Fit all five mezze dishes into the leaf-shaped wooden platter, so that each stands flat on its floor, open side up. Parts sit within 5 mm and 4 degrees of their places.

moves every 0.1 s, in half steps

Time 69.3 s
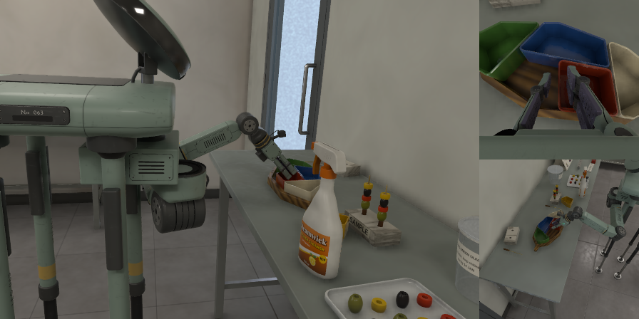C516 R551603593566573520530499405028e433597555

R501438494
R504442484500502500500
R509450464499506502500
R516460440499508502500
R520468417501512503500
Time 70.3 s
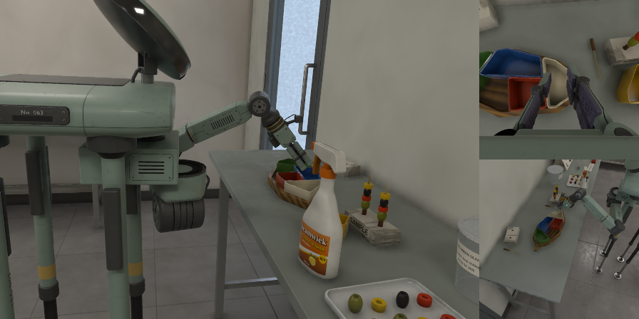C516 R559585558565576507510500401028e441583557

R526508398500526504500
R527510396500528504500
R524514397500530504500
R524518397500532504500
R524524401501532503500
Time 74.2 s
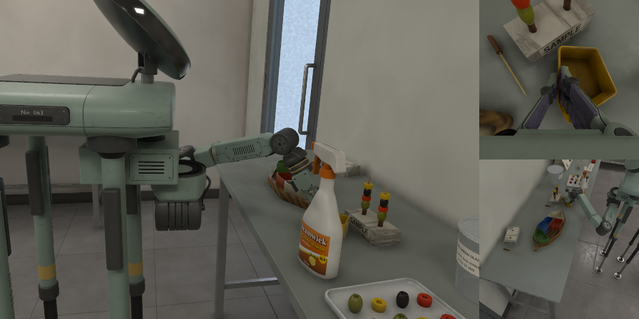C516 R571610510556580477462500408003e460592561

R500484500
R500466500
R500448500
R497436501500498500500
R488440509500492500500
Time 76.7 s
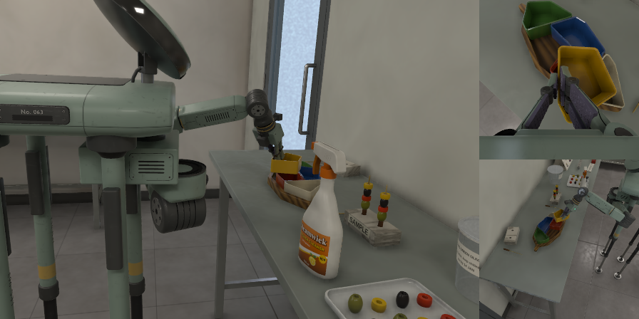C516 R539587577537580547579499439003e430565548

R500506592501462498500
R503508592500462500500
R505508584502466501500
R505508572503472499500
R505508560501478498500
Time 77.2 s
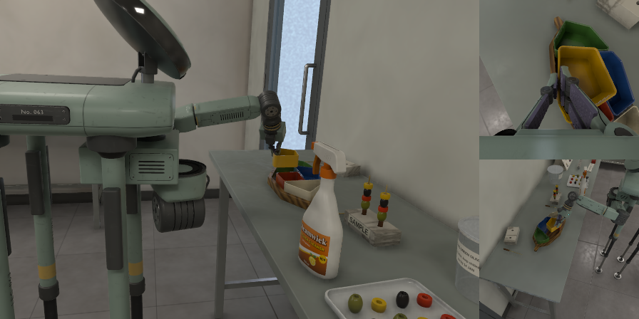C516 R540590602519580557595499470003e441561551

R506510542501486498500
R506510526500490500500
R503506511
hold
R500500500
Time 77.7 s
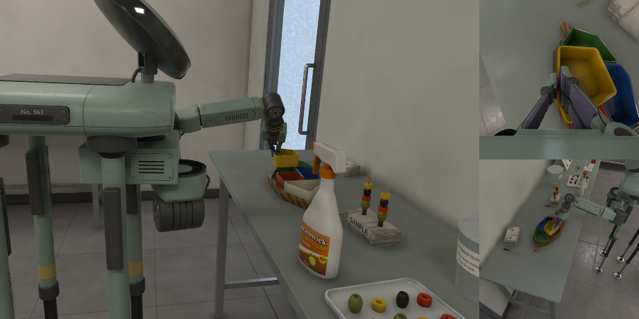C516 R540591607515580558597499476003e445561552

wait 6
R501498498
hold
hold
hold
R496510500
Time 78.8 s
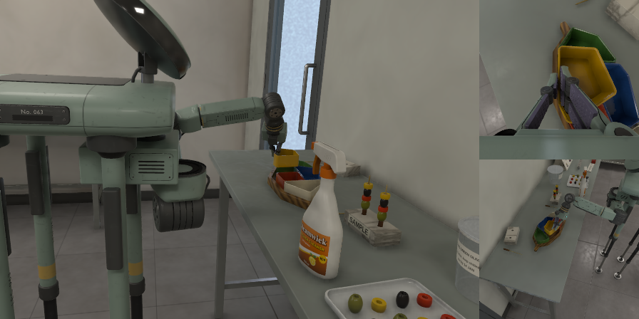C516 R540591607515580558597499476003e445561552

R494522499
R496528500
R500530500
R503536499
R505540499
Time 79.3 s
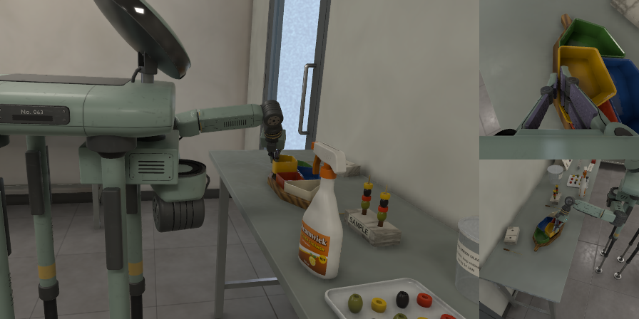C516 R540599607515580558597499476003e443565553

R505534499
R503526499
R498518499
R497518501
R499514502
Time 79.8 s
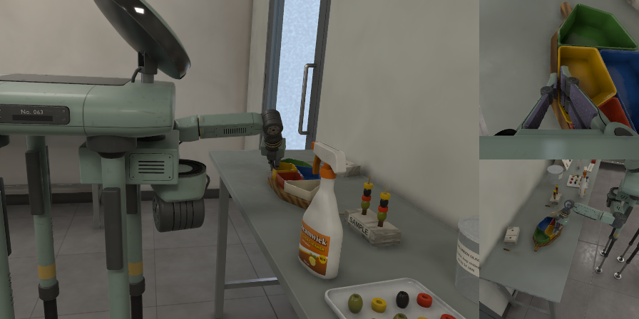C516 R540606607515580558597499476003e443568554

R499510502
R500504500
hold
R500504500
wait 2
R500504500500500500534
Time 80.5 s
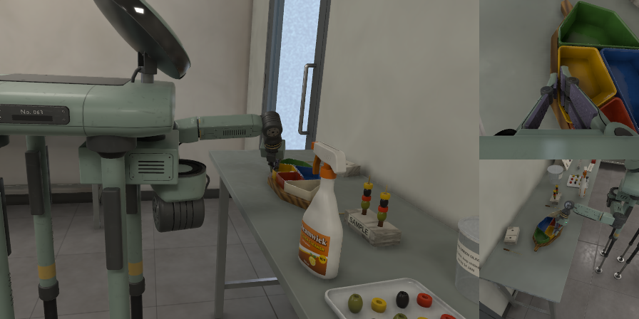C516 R540607607515580558597499476003e443568554

hold
hold
hold
hold
hold
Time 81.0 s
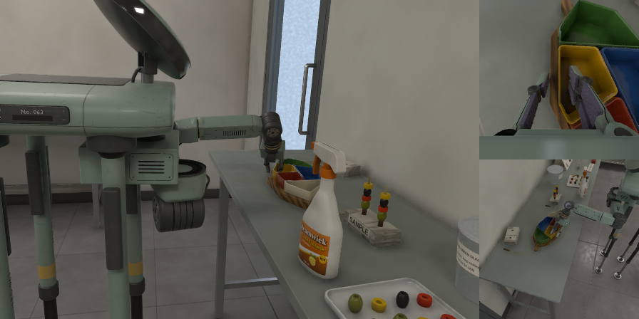C516 R540607607515580558597499476039e443569554

hold
hold
R500490500
R500474500
R500452500
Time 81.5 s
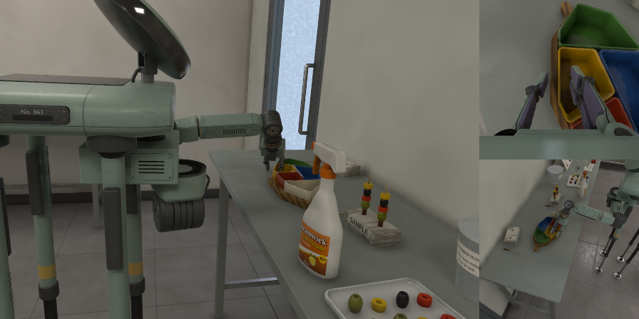C516 R540605607516580558597499476040e443567554

R498432499
R494420490
R486418471e500488496
R474428453e488496493
R465448436e472486484
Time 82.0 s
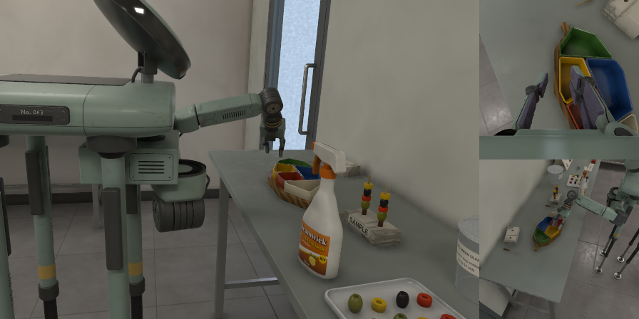C516 R537585601516580558597499476040e442562552

R462462430e464482479
R464480434
R471494446
R480498463
R488500477499498502500
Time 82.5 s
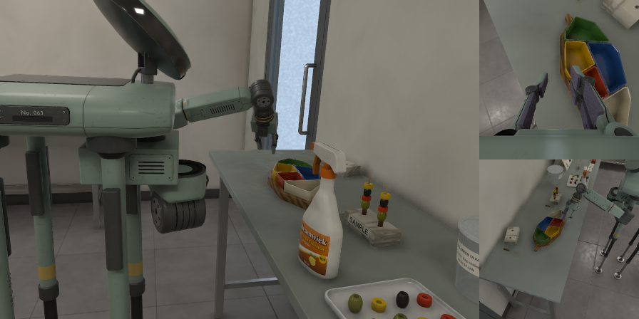C516 R529580586516580558597499475040e434560547

hold
hold
hold
hold
hold
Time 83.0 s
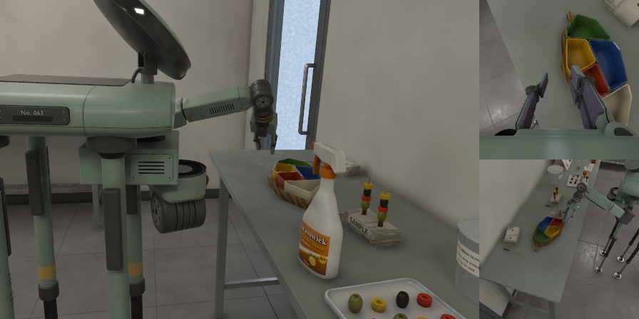C516 R528580585515580558597499476040e434559547

hold
hold
hold
hold
hold
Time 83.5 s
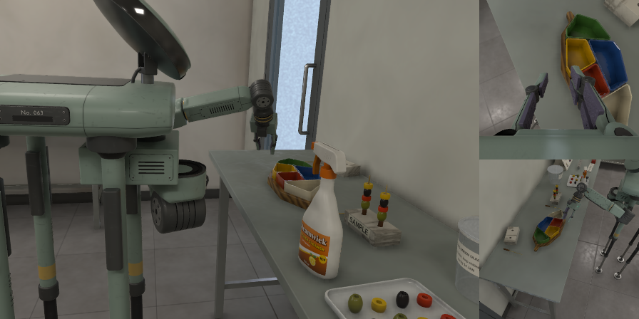C516 R529580585515580558597499476040e434559547

done
